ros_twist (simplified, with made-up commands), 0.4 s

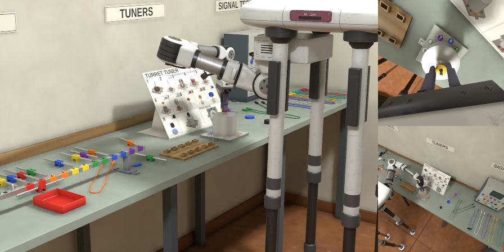R 552 -202 127, 0 0 -100, 74 -68 0, 26. Base. Camera -783 1833 659, 58 -78 -24, -80 -60 -1

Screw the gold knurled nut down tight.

twist: {linear: {x: 0.001, y: 0.001, z: 0.000}, angular: {x: 0.00, y: 0.00, z: -0.18}}
gripper: {position: 0.000}
cmd_vel: {linear: {x: 0.000, y: 0.000}, angular: {z: 0.000}}
